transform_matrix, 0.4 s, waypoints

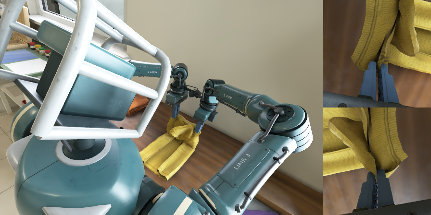R 499 -66 123, 0 7 -100, 100 1 0, 4. L 507 61 127, 0 -7 -100, -100 -1 0, 6. Base. Camera -99 -248 614, 70 45 -56, 60 -79 12
right matrix: -0.014 1.000 -0.004 0.499 0.998 0.014 0.065 -0.066 0.066 -0.004 -0.998 0.123; gripper: 0.004
left matrix: 0.011 -1.000 0.003 0.507 -0.997 -0.011 -0.074 0.061 0.074 -0.002 -0.997 0.127; gripper: 0.006
base: 0.000 0.000 0.000

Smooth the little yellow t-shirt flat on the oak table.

right matrix: -0.014 1.000 -0.008 0.468 0.998 0.015 0.065 -0.067 0.065 -0.007 -0.998 0.134; gripper: 0.006
left matrix: 0.010 -1.000 0.004 0.476 -0.998 -0.010 -0.066 0.061 0.066 -0.003 -0.998 0.137; gripper: 0.007
